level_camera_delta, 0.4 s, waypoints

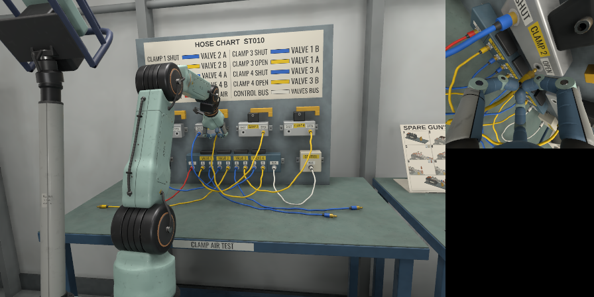R -34 207 1346, 11 74 67, 91 -34 23, 6, tips 0 -10 133, 11 7 129, -8 6 133. Base. Camera 463, -1 19 98, 100 4 0

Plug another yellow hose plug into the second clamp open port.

R501499510500499501494t500503497i500501501m505495496
